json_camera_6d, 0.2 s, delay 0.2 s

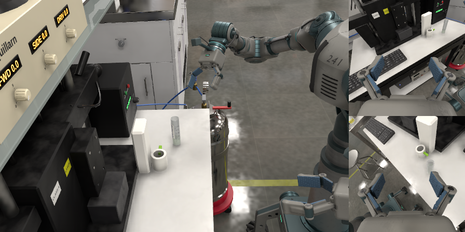R 87 -92 1140, -37 90 -23, -68 -9 73, 96. L 232 152 690, -82 2 58, 54 -31 78, 96. Base. Camera 805, -7 -82 -57
{"right": {"position": [0.087, -0.092, 1.140], "rotation": [-0.634, -0.419, -0.650, -0.681, -0.095, 0.726], "gripper": 0.096}, "left": {"position": [0.232, 0.152, 0.690], "rotation": [-0.198, -0.950, -0.242, 0.543, -0.312, 0.780], "gripper": 0.096}, "base": [0.000, 0.000, 0.000]}

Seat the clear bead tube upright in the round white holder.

{"right": {"position": [0.057, -0.064, 1.154], "rotation": [-0.762, -0.318, -0.564, -0.496, -0.273, 0.824], "gripper": 0.096}, "left": {"position": [0.232, 0.153, 0.690], "rotation": [-0.198, -0.950, -0.240, 0.544, -0.310, 0.780], "gripper": 0.096}, "base": [0.000, 0.000, 0.000]}
